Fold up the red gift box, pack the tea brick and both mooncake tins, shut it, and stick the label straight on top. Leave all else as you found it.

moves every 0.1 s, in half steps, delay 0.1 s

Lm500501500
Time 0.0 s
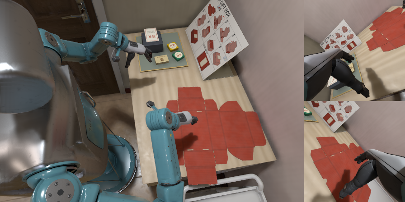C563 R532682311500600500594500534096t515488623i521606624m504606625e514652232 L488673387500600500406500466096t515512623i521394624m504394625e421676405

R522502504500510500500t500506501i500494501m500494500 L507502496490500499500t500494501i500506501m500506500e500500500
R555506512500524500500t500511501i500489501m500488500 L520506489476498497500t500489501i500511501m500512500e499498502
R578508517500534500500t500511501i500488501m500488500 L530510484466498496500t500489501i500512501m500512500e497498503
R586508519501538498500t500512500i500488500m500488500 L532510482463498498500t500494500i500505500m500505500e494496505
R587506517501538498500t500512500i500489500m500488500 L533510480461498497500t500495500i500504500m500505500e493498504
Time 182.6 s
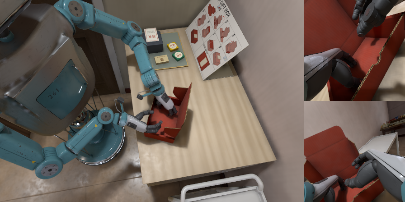C563 R507693323576541550555500416048t515515625i522578626m504579626e403683274 L521719344500600500418500558048t514485624i521424625m504420625e478665427

Li500501500
Lt501496500
R494500492 L498516506t501499501i500498501m500500501
R476498474 L500492506t501508502i500492502m500491501
R458494450e458500450 L501462504t501518501i500480501m500482500
R444492434e444494434 L502426501t500522500i500478500m500480500
R444498419502500499500e435486425 L495406503
R454512407504498495500e429478423 L486402513t500508499i500493499
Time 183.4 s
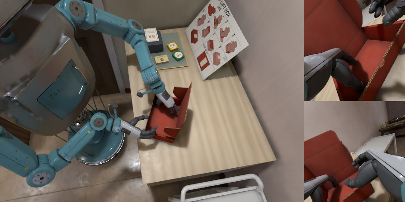C563 R500692315576541550555500416048t515515625i522578626m504579626e395683265 L521711345499600500418499557079t515500626i521405627m504405626e479663428

R465520400504496493500e428472425 L470418531
R470526395506496493500e430468434 L455444555
R473528394507496492500e427474451 L457468577
R473530394507494492500e421488479 L475482593
R472532396504494493500e422500502 L504490593499494502500
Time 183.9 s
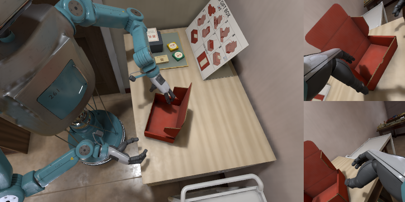C563 R490696289577534554557501418048t515515625i522578626m504579626e376676248 L513693355500600500418500557094t515508624i522399626m504399626e479653441

R475530395504496493500e433506516 L528494583500484500500
R475530395507496492500e446508520 L542496569500474500500
R473530394507496492500 L544500555500466500500
R478524419504498493500 L536500535500472500500
R489512459 L518502516501484498500
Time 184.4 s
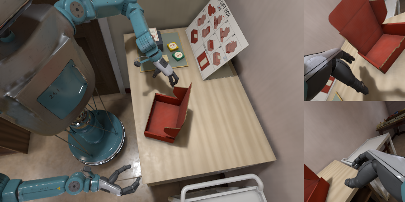C563 R482704262576526559561500421048t515515625i522578626m504579626e361677250 L520691375500600500410500543094t515508624i522399626m504399626e473643455

hold
L500502500500500500500
hold
hold
hold
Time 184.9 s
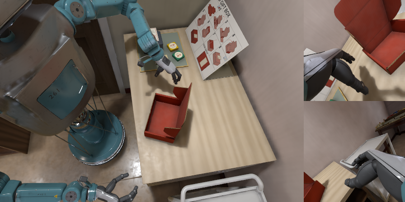C563 R481705257577525559561500421048t515515625i522578626m504579626e359678251 L522691377500600500407500537094t515508624i522399626m504399626e473643455

hold
L498498499
R500498500 L496498499
L496498499
hold
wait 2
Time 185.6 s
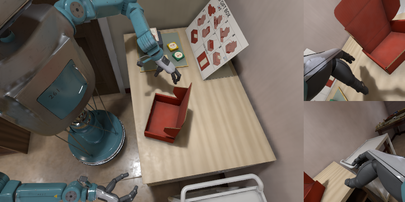C563 R481705257577525559561500421048t515515625i522578626m504579626e359677251 L522691377500600500407500537094t515508624i522399626m504399626e473643455

B501498505
B503492516
B506484531
B508478544
B511473556
B513468565
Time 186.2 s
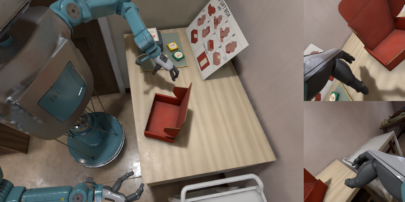C563 R488705259571525566568500426048t515515625i522578626m504579626e368677243 L519691382500600500404500529094t515508624i522399626m504399626e464643456

R500500500 B514465570
B515465572
B515466572
B514467568
B512470561
